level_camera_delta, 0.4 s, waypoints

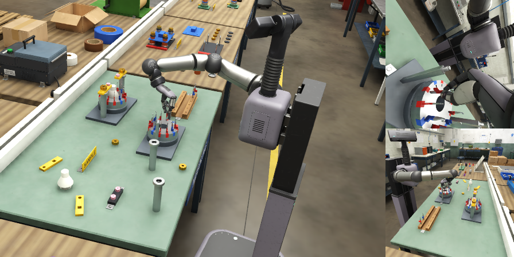R -11 876 1603, -4 97 -25, 95 -5 -31, 0, tips 13 32 104, 14 46 105, 5 37 61, -9 34 54. Base. Camera 1000, 6 51 86, 99 -11 0

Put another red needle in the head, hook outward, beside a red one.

R500518500t500500499i500498500m500500501r500500501
